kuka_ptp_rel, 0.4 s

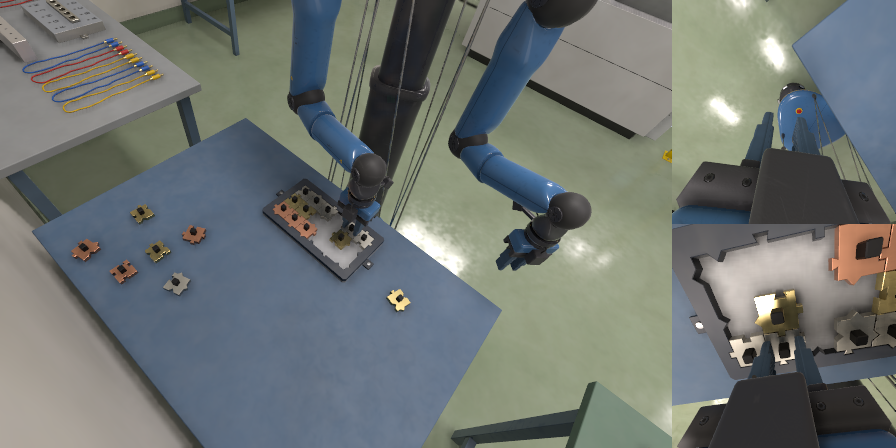R joints -40 -12 115 0 -103 69, 291 -39 34, -1 0 -100, -49 -87 1, 28. L joints 31 -9 122 0 -113 -17, 327 364 88, 0 0 -100, 24 -97 0, 28. Torso joints 762. Base. Camera 834 -70 791, -58 -2 -81, -20 97 12

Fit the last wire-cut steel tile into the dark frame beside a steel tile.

R: PTP_REL {A1 3.68, A2 0.33, A3 4.12, A4 -0.02, A5 -4.46, A6 -3.91}
